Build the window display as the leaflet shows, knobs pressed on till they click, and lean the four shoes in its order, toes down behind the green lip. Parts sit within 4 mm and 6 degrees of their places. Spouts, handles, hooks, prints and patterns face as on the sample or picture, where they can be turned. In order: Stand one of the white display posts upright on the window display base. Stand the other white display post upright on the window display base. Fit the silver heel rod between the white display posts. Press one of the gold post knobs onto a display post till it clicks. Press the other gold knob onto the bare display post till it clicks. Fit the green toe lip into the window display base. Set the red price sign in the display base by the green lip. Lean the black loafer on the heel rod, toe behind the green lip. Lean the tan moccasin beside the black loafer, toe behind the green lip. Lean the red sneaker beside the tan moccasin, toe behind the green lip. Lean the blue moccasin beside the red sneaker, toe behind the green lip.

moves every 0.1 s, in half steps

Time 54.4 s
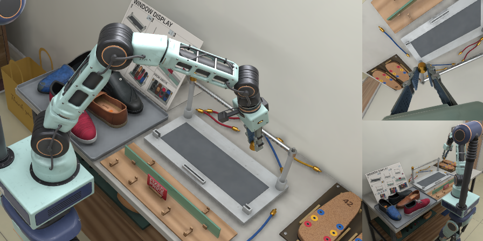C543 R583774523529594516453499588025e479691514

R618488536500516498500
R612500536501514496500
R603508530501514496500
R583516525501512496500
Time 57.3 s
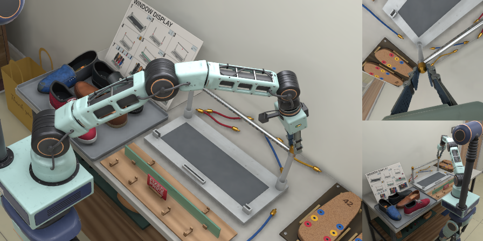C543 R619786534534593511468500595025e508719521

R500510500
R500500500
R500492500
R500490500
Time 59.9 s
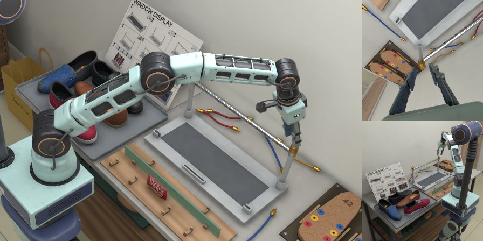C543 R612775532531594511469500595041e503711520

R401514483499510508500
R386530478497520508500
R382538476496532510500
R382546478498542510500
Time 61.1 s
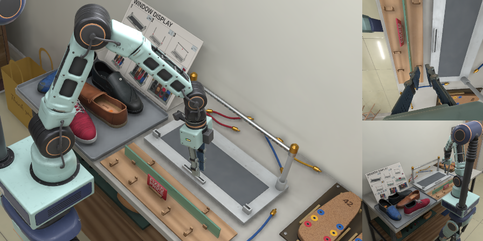C543 R540806519515599491558499582020e461683524

R425560486503536507500
R451550490501524504500
R470540495502514502500
R486526498
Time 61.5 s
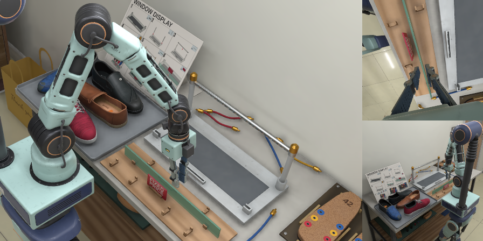C543 R528818517510599490573499569020e462684525

R496514497500502500500
R500506500
R500504500
hold
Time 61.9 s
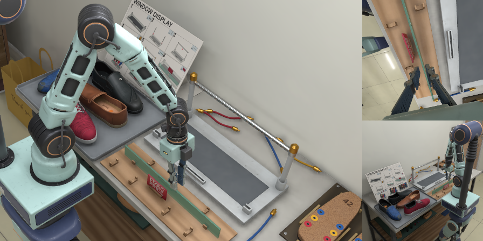C543 R528820517510599490573499568020e463684526

R500500500
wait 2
R502504500
R502512500
R502522500500500502500
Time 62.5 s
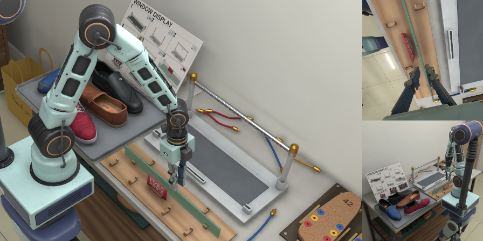C543 R528821517510599490573499568020e465685526

R502530502
R502534500
R500534500
R498528500
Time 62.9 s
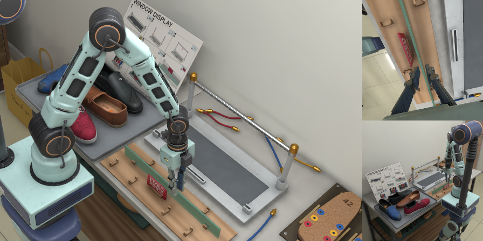C543 R528828517509599490574500568020e471688529

R500522500500500500480
R500512500
R500506500
hold
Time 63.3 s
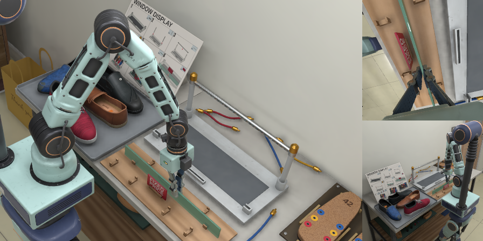C543 R528831517509599490573500568006e473689529

hold
R500502500500500500500
hold
hold
R500494500
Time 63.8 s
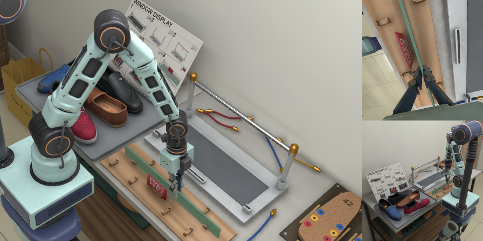C543 R528831517509599490573500568005e473689529

R500484500
R500466500
R502452502
R511448510503500496500
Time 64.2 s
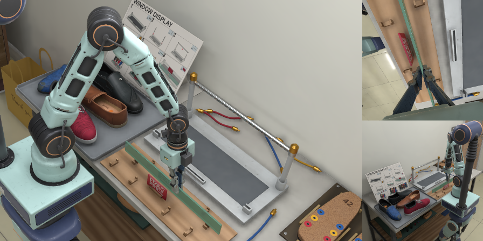C543 R528825517509599490573500568005e468686528

R523450522507500493500
R543462539512500488500
R560474554517500482500
R569490563522500477500
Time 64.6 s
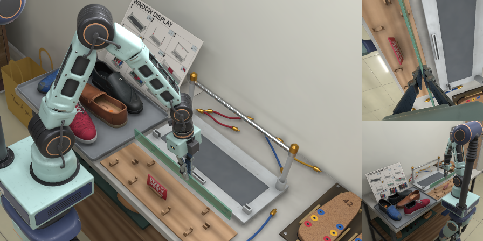C543 R537816525518598499573487567005e463684525

R571500566522500475500
R560506554519500481500
R545510539514498486500
R525516522509498491500
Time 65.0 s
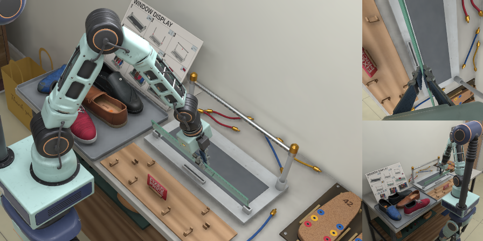C543 R549817536531594511570470565005e469686523

R511516510505500495500
R502512502
R500508500
hold
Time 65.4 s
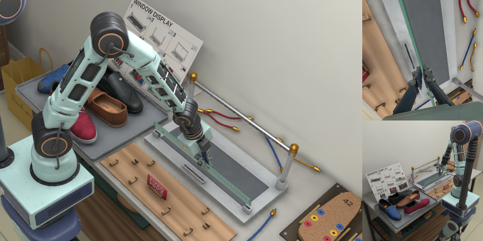C543 R552820538534593513569465564005e472687522

R500502500
hold
hold
hold
R498508500
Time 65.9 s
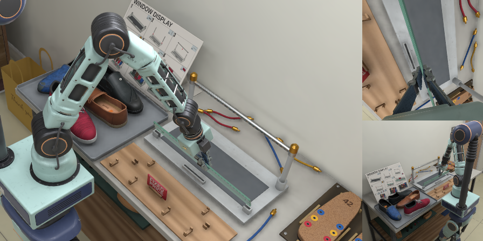C543 R552820538534593513569465564005e472687522

R496514497
R498514498500500498500
R500510500
R498506500
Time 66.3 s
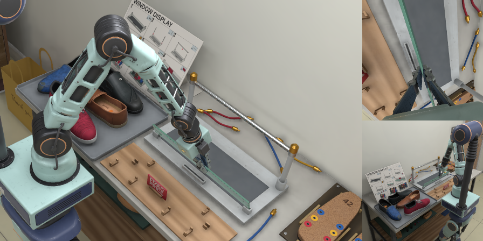C543 R551823538535593514568465564005e475688521

R500502500500500502500
R502502502495500507500
R503502505488500514500
R505504509481500519500
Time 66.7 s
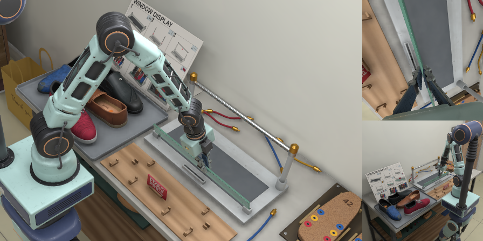C543 R552824539527596508571475566005e475690527

R507504509479500521500
R509506507481500519500e520530552
R507506505483500518500
R506506503488500512500
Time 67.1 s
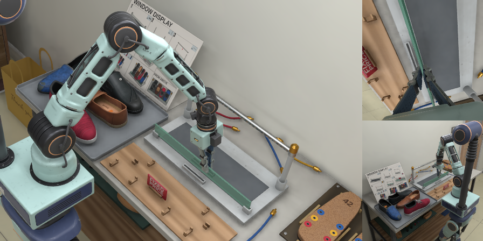C543 R554825540514599495573494568005e479696540

R504510503491500507500
R502514502
R500518502
hold
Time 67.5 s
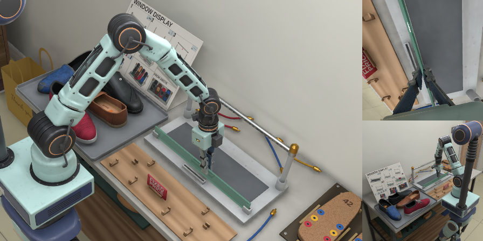C543 R554828540510599491573499568006e482700544

hold
R500502500
hold
R500502500500500500515
hold
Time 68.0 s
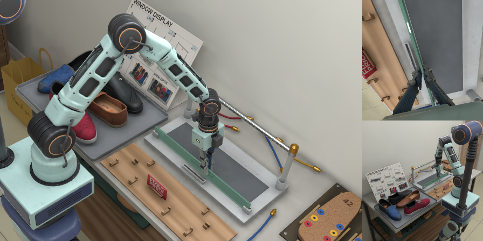C543 R554828540510599491573499568007e482700544

hold
hold
hold
R500490500
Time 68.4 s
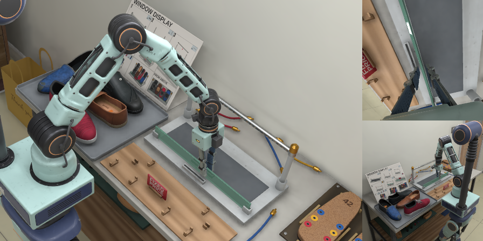C543 R554828540510599491573499568021e482700544

R500478500500498500500
R496458499500494500500
R490440496500490502540
R481420491500480502540
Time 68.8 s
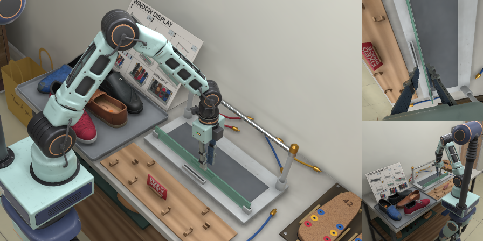C543 R553817540510599492569499573029e477695541

R472408488502468502540
R460402484501456504540
R451406478501446506540
R443418477501438506540
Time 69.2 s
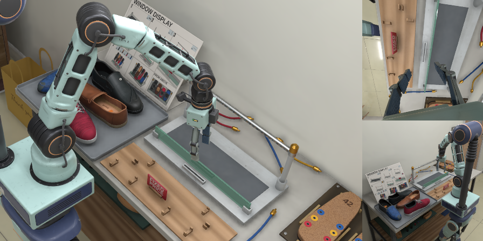C543 R543796536510599497539499592083e463684528

R439436474501436508533
R437464474501434508500
R439494474499432508500
R439526474497434508500
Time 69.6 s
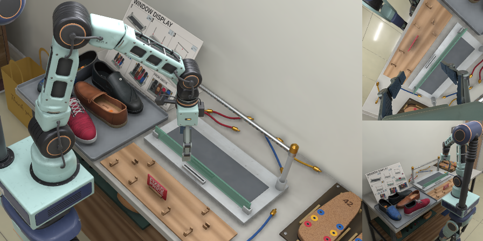C543 R531790531506600501495499600109e450679518

R439552476497434508500
R443574477497438506500
R447586478497442506500
R454588481497450506500
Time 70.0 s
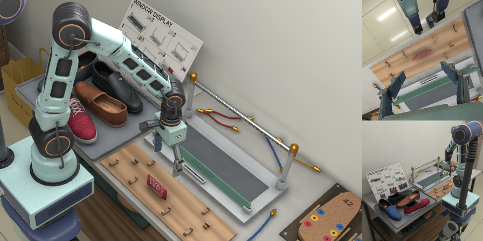C543 R517808525501600501445500584109e450679517

R466582485497462504500
R475568490500474502500
R487546494500486500500
R494526497500494500500
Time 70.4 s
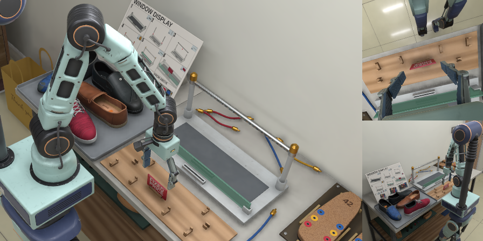C543 R512821523500600500432500573109e458682520

R498514500
R500506500
R500502500
hold
hold
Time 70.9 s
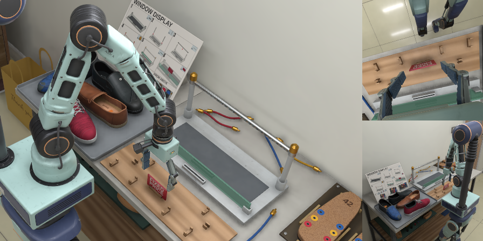C543 R512822523500600500432500573109e459682521

R500506500
R500512500
R502520500
R500528500
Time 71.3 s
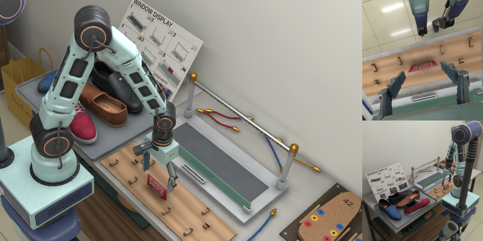C543 R512825524500600500432500573109e462683521

R500532500
R500532500
R500526500
R500518500500502498460
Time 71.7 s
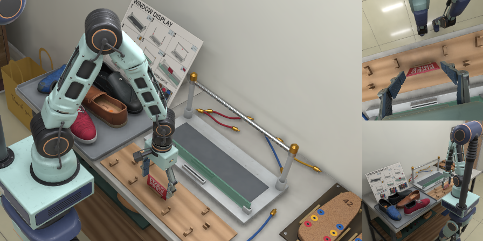C543 R512832524500600500432500573109e468686523

R498512500500500500460
R500506500500500500460
R500502500500500500460
R500502500500500500460
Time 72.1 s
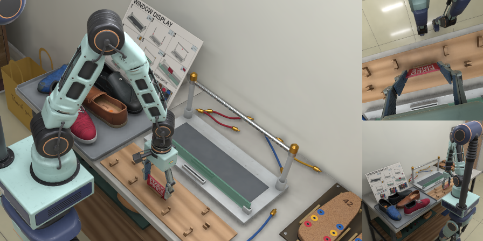C543 R512833524500600500432500573093e470686524

R500502500500500500490
R500502500500500500490
R500502500500500500490
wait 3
R500494500
R500484500
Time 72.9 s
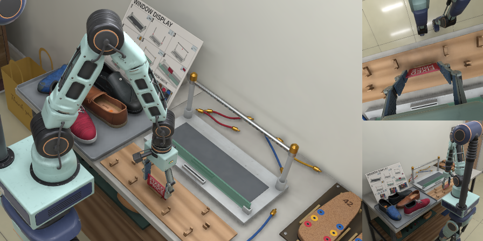C543 R512832524500600500432500573092e469686523

R502468500
R506456503500500498500
R521454511505500495500
R539460522509500491500
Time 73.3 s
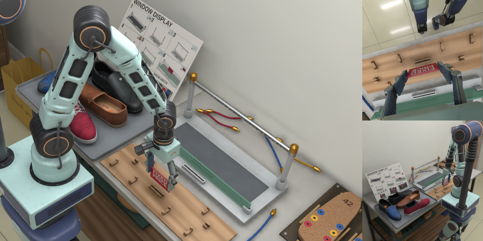C543 R515823525503600503432500573092e462683521

R562472534514500486500
R580484545517500480500
R587494550520500477500
R584500547520500477500
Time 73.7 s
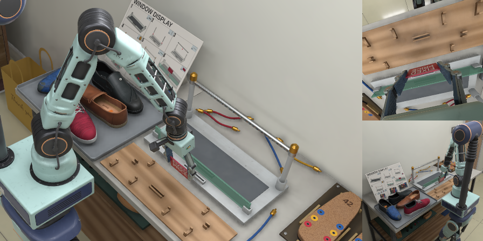C543 R533820535517597515432501573092e464684519

R569506537517500480500
R549512526512500486500
R526516514507500491500
R509518505
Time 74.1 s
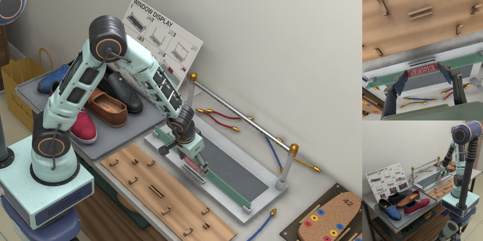C543 R542822540525594522432501573092e472686516

R502512500
R500508500
hold
R500502500
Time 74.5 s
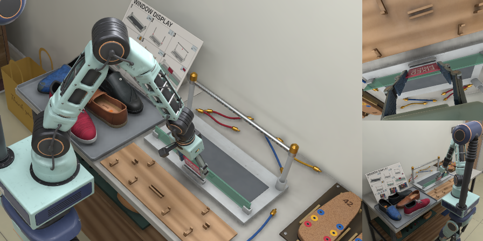C543 R542824540525594523432501573092e473687516

R500502500
hold
hold
hold
R498506500502500502500
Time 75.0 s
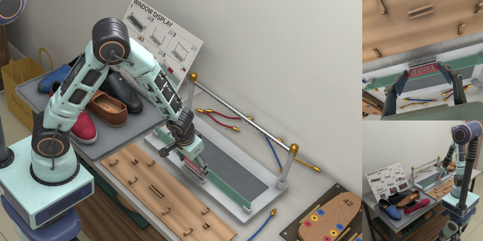C543 R542825540525594522432501573092e474687516

R498512500
R500514500
R500510500
R498506500
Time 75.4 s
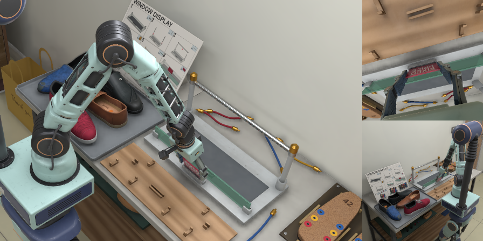C543 R542827540525594523432500573092e476689515

R498504500500500502500
R502502502495500507500
R503504505488500514500
R505506507481500517500
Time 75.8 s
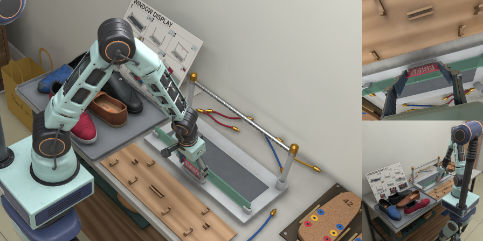C543 R542828540518596519432499573092e477690521

R507504507479500519500
R507502505479500519500
R507504505481500519500
R505508505486500514500e517526545
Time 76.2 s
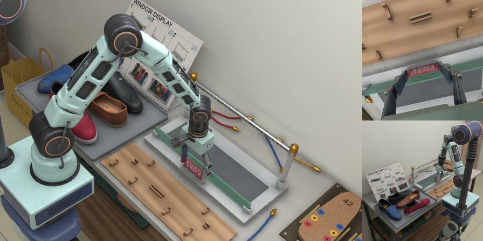C543 R543828542503600504432499573092e481695535

R504510503493500507500
R502504500498500502500
hold
hold
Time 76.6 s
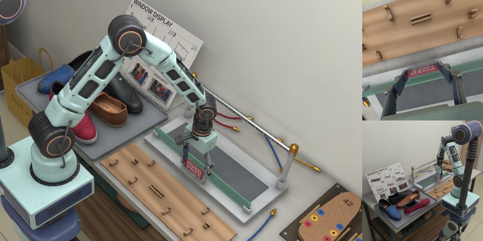C543 R544830542500600500432500573092e482698538

hold
R500500502500500500516
hold
R500500500
hold
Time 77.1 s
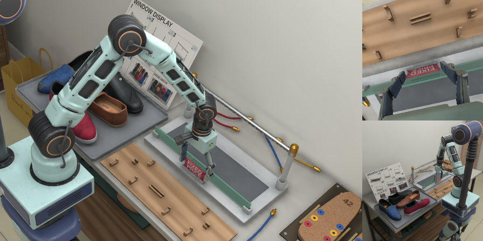C543 R544830542500600500432500573107e482698538

hold
hold
R500494500
R500484500
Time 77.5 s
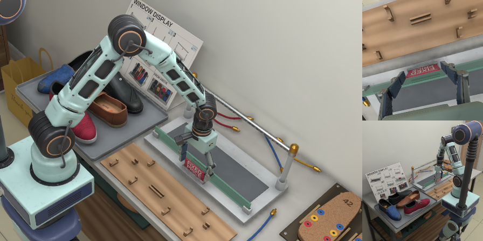C543 R544829542500600500432500573109e482697538

R497468504
R492452511498496502500
R482436526498490502500
R471426542498482502500
